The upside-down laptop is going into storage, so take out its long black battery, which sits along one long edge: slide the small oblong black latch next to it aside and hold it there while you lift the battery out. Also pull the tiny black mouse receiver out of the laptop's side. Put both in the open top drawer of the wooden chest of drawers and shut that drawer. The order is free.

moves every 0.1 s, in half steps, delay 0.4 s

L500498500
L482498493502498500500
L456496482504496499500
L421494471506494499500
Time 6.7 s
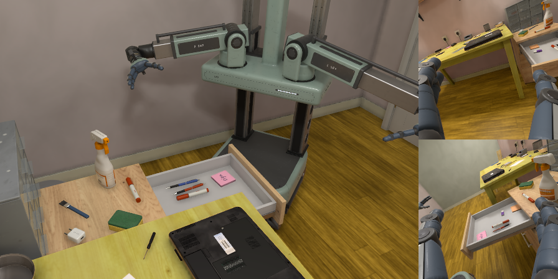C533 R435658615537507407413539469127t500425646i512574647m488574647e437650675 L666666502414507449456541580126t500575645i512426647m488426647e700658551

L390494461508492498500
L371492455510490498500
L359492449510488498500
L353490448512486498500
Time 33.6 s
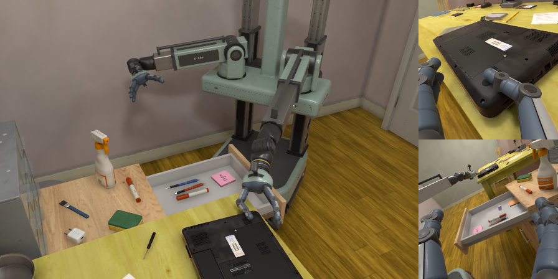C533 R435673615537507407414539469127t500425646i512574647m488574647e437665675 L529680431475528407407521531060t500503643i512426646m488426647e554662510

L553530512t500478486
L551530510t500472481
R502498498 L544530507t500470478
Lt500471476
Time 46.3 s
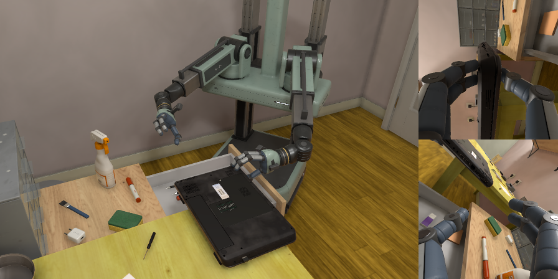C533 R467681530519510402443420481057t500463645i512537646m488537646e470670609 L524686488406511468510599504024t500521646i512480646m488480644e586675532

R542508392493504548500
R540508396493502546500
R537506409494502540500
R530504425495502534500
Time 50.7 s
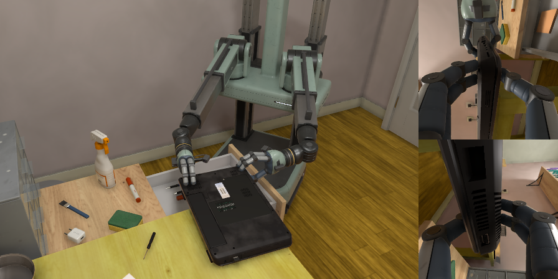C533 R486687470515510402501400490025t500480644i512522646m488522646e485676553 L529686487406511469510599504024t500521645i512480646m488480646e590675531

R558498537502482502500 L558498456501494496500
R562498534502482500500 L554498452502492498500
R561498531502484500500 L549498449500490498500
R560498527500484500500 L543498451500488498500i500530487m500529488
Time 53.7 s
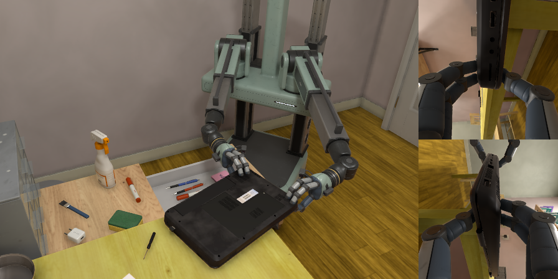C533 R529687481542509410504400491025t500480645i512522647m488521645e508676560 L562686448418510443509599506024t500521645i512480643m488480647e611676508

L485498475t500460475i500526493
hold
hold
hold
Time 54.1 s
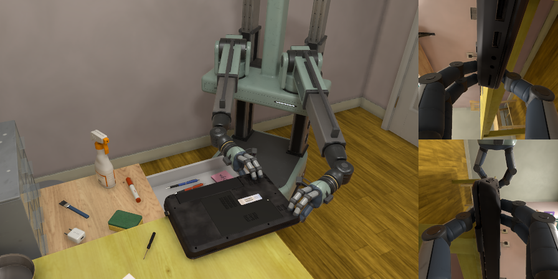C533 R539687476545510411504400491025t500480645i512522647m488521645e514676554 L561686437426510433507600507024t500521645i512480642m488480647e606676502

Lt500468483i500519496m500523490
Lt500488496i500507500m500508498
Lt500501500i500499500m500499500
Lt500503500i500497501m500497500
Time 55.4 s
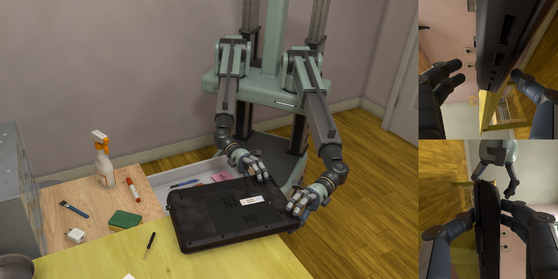C533 R542687474547510412505400492025t500480645i512522647m488521645e516676552 L559687433429513430509599509069t500542645i512453646m488458646e603675501

L507498505
L517496513
L531494522
L541492533500500502500
L549490539505500503500
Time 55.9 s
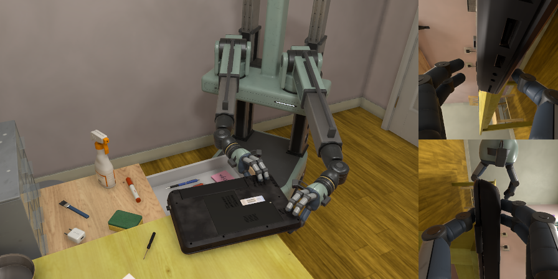C533 R543687474547510412505400492025t500480645i512522647m488521645e517676552 L559686434430513430509599509067t500542645i512458647m488458647e603675501

L547486542512500508500
Ri500467483 L540476537528496517500
L527468531542494528500
L516460527558490537500
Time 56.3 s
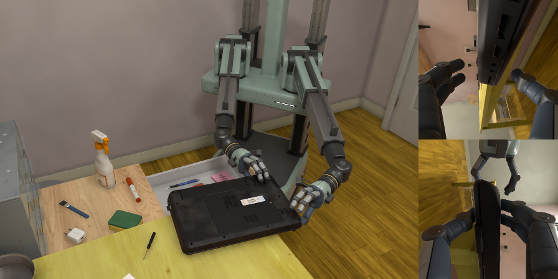C533 R543687474547510412505400492025t500480645i512522647m488521645e517676552 L563686436430513430509599509067t500542645i512459646m488458647e606674504

L511454522570488543500
L504452522577484548500
L502450520579482549500
L502452520579480549500
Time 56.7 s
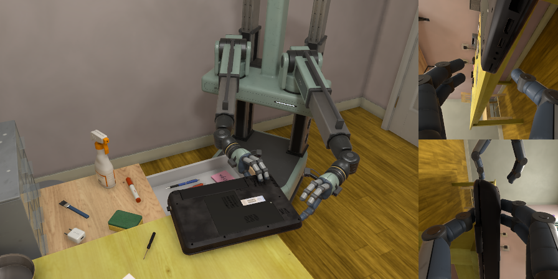C533 R543687474547509412505400492025t500480645i512522646m488521645e516676552 L570683442429516431500598521067t500542645i512459646m488458647e612670510

L500456518579478549500
L493466516577474550500
L484476513577470548500
L476488511575468548500
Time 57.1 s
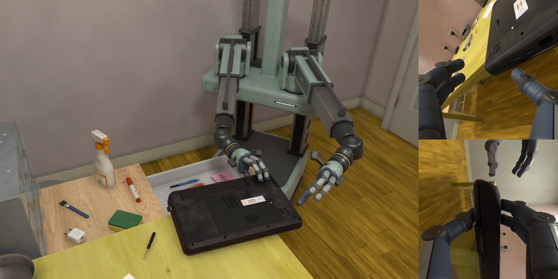C533 R543687474547509412505400492025t500480645i512522646m488521645e516676552 L571676446430525434475578557067t500542645i512459646m488458647e613659512

L471496510575466548500
L469502506575464548500
L467506507575464548500
L466510505570464545500
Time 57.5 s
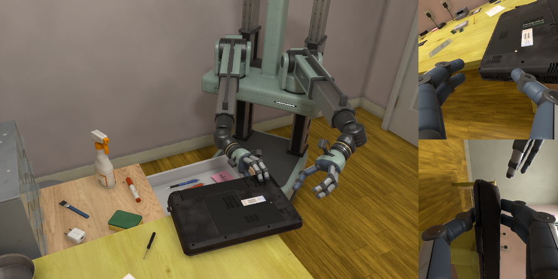C533 R543687474547510412505400492025t500480645i512522646m488521645e516676552 L571671448430533437452543576067t500542645i512459646m488458647e612650512

L470512504563468540500
L474520503549476533500
L480526502535484522500
L486530501519490513500
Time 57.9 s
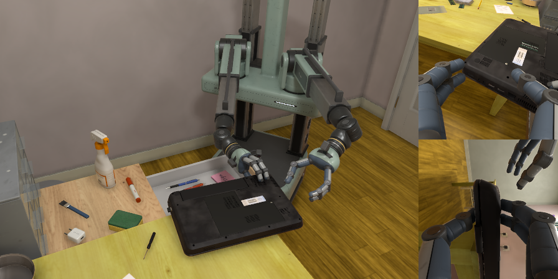C533 R543687474547510412505400492025t500480645i512522646m488521645e516676552 L566671450432541440432495573067t500542645i512459646m488458647e607647512

L490528500
L494520499
hold
hold
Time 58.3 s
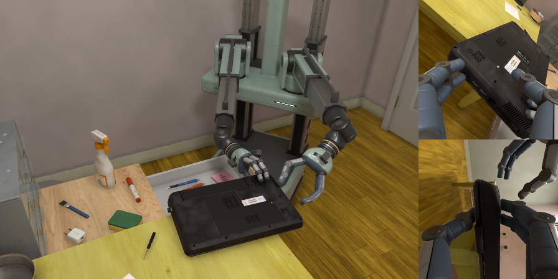C533 R543687474547510412505400492025t500480645i512522646m488521645e516676552 L561675450432546443427455551067t500542645i512459646m488458647e603647510

hold
hold
R504498499 L496498499
R510498498502500500500 L491498496500498500500
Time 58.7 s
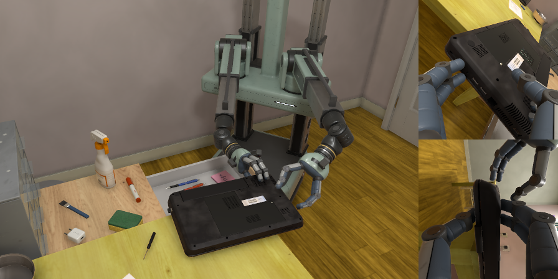C533 R543687474547510412505400492025t500480645i512522646m488521645e516676552 L560679450432547443427452548067t500542645i512459646m488458647e602650510

R515498495502502500500 L488498492498496502500
R521498492 L487498488498494502500
R524498489502504502500 L486498482498494502500
R527498484500504502500 L485498476497492505500m500503499
R529498480500506502500 L486500470497492505500
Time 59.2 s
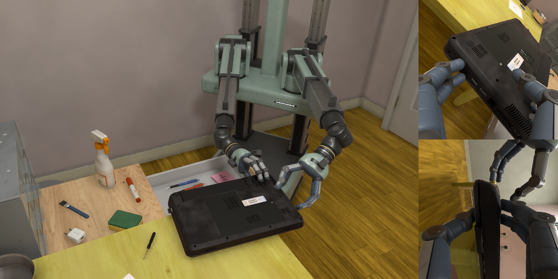C533 R543687474547510412505400492025t500480645i512521646m488521645e517676552 L560679450432547443427452548067t500542645i512459646m488458647e602650510

R530500478500506500500 L485500466495490505500m500507500
R530498476502506500500 L485500464495488505500m500509500
R529498472502506500500 L485500464495488507500m500511500
R531498469502506502500 L482500463495488507500m500512500
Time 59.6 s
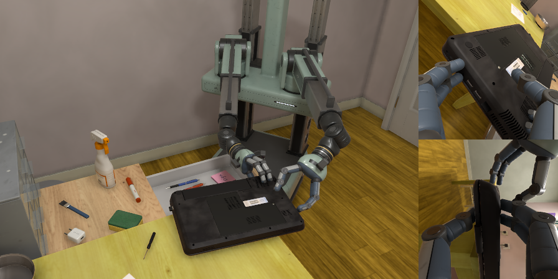C533 R545687472544510411504400491025t500480645i512521646m488521645e520676551 L558678447434545440425452545069t500542645i512459646m488454647e600651509

R530498467500506502500i500467482m500472490 L480500463495488507500m500513500
R528498468500506502500 L476502464495488507500m500514500
R526498466500506500500 L475502466497488507500m500515500
R524498467500506500500 L475502468497488507500m500516500
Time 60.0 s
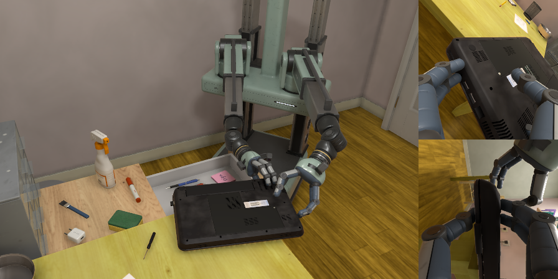C533 R549687468539510409503400491025t500480645i512521646m488521645e526676549 L557678441438542434423451542069t500542645i512459646m488453646e597652506

R522498467500506500500 L474502471497490507500m500517500
R520498469500506502500 L474502473497490505500m500517500
R519498472502504502500 L473502477497492505500
R517498474500504502500 L474502483497492505500m500516499
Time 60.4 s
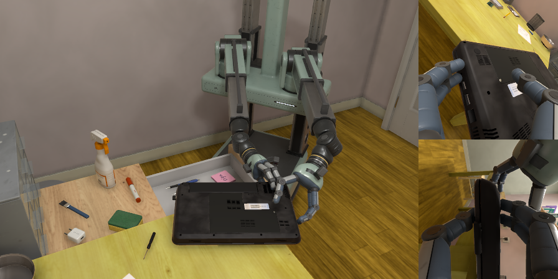C533 R552687463534510407503400491025t500480645i512521646m488521645e531676545 L556678435442539429422450537069t500542645i512459646m488454646e593654503

R516498478 L477500486m500517498
R513498485500500500500
L485500499m500517498
L488500502503500504500
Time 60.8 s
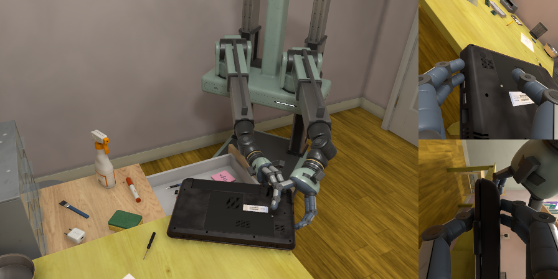C533 R553687459530510405503400490025t500480645i512521646m488521645e535676541 L553678429446536424420450534067t500542645i512459646m488457647e589655501

Lm500517498
Lm500518497
hold
L487500507
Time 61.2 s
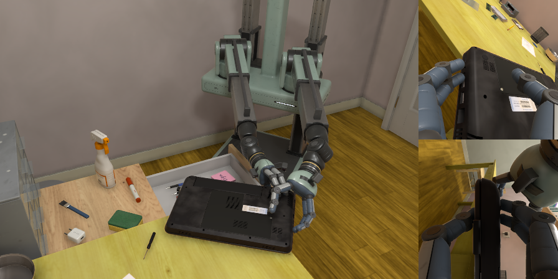C533 R554687456527510404502400490025t500480645i512521646m488521645e536676539 L552678427447534422420450532067t500542645i512459646m488457647e587656499

L485500509m500518497
R512498498 L482500510
L480500512
R512498500 L478500513m500519497
R514498499 L478502513m500520497
L478502513m500522497
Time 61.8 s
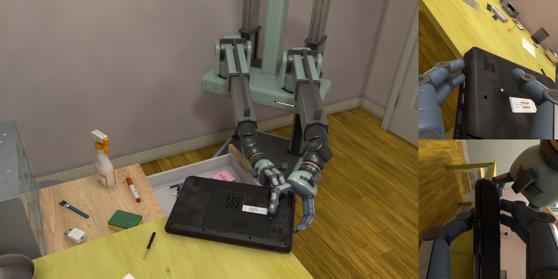C533 R554687456527510404502400490025t500480645i512521646m488521645e537676539 L552678427448534422420450532067t500542645i512459646m488458647e587656499

R514498499i500466482m500473491
Lm500524497
hold
Lm500525496
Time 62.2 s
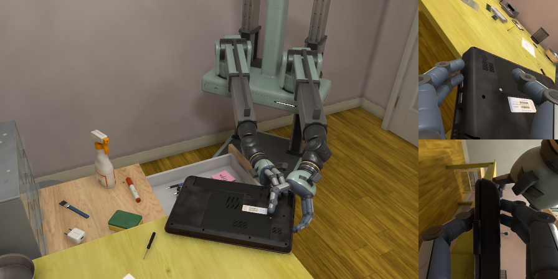C533 R554687456527510404502400490025t500480645i512521646m488521645e537676540 L551678427448534422419450532068t500542645i512459646m488455647e586656500

Lm500526496
Rt500528486i500473488m500479494
Rt500510497i500490497m500493499 Lm500527496
Rt500499500i500501500m500501500
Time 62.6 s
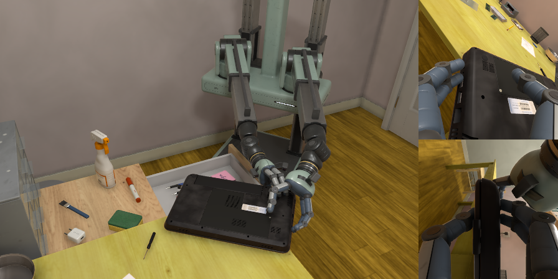C533 R554687456527510404502400490025t500480645i512521646m488521646e537676540 L550678427448534422419450532068t500542645i512459646m488455647e586656500

Rt500497500i500503500m500503500 Lm500528495
Rt500496500i500505500m500505500
Rt500482500i500517500m500517500
Rt500470500i500527500m500529500 L497498505500500502500m500509498
Rt500463500i500535500m500536500 L498498502m500501500
